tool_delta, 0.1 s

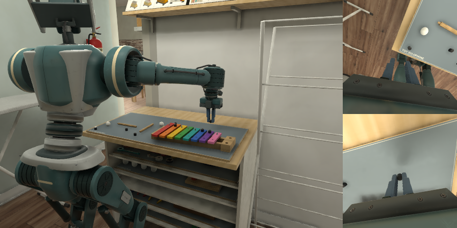R 202 394 1189, 1 100 0, 88 -1 -48, 14. L -475 331 1219, 0 100 0, 95 0 -31, 28. Base. Camera 460, -1 29 96, 100 2 0

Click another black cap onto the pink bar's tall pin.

R446529485500499500493 L500500500 B500500500
